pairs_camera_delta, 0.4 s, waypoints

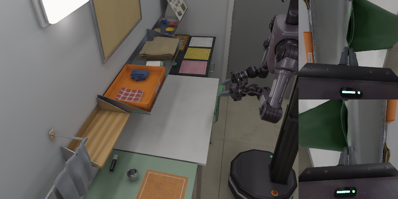R 525 -111 1877, -87 36 33, -48 -77 -42, 3. L 489 -36 1781, -75 11 65, 48 77 42, 3. Base. Camera 1324, -8 -80 -59

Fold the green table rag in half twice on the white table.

R: position x=-6 y=+1 z=+4 rotation rx=-0.1 ry=+0.1 rz=-0.1 grip=-3 | L: position x=-7 y=+1 z=+3 rotation rx=-0.1 ry=+0.5 rz=-0.6 grip=-2 | base forward=+0 left=+0 turn_left=+0.0
